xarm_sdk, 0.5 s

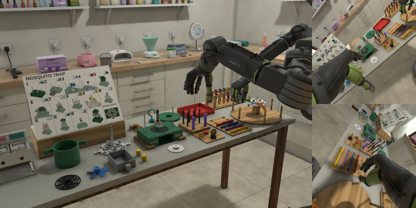R 447 -69 126, -1 -1 -100, 39 92 -1, 16, tips 15 31 125, 24 62 125, 7 62 126, -10 40 66, -21 39 60. L 289 453 311, 0 -1 -100, -94 35 0, 96, tips 15 12 123, 21 -106 124, 4 -106 125, -13 -107 122, -28 -104 102. Base. Camera -386 1272 646, 71 -62 -33, -66 -75 -2
right.set_servo_cartesian([447.2, -68.6, 125.7, -179.2, -0.2, 157.2])
right.set_gripper_position(140)
right.move_thumb(15.2, 31.3, 124.6)
right.move_index(23.9, 62.1, 125.2)
right.move_middle(6.6, 62.1, 125.6)
right.move_ring(-9.7, 40.2, 66.1)
right.move_little(-21.5, 39.3, 59.9)
left.set_servo_cartesian([289.2, 452.7, 310.8, 179.9, -0.3, -110.2])
left.set_gripper_position(850)
left.move_thumb(15.1, 12.0, 123.1)
left.move_index(21.1, -105.7, 124.2)
left.move_middle(4.0, -106.2, 125.3)
left.move_ring(-12.5, -106.9, 121.5)
left.move_little(-28.1, -104.4, 102.2)
base.move(0.0, 0.0, 0.0)

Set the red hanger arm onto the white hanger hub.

right.set_servo_cartesian([459.1, -37.5, 124.7, -179.1, 0.1, 122.6])
right.move_thumb(15.0, 31.1, 124.8)
right.move_index(23.9, 61.7, 125.2)
right.move_middle(6.6, 62.2, 125.5)
right.move_ring(-9.7, 40.3, 65.8)
right.move_little(-21.3, 39.1, 59.3)
left.set_servo_cartesian([289.0, 452.3, 310.8, 179.9, -0.3, -110.2])
base.move(-0.1, 0.2, 0.0)
